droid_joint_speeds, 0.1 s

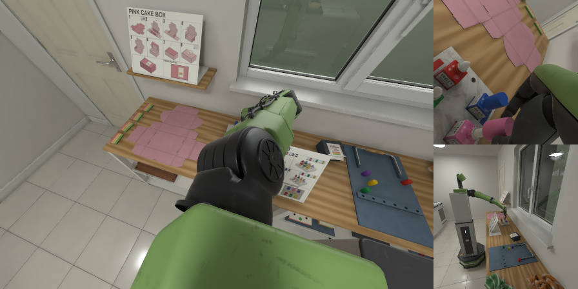R joints -48 65 34 43 49, 87 -742 898, -2 -32 -95, 99 9 -5, 11, tips 15 29 124, 16 64 125, 7 45 63, -10 43 56. Torso joints 841. Base. Head -72 56. Camera 72 -68 1584, 17 -53 -83, -95 -31 0

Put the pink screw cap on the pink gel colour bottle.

[0.00, 0.01, 0.02, -0.02, 0.01, 1.00, 0.000, 0.000, 0.000, 0.000, 0.000, 0.000, 0.000, 0.000, 0.000, 0.000, 0.000, 0.000, -0.001, 0.000, 0.000, 0.00, 0.00, 0.00]
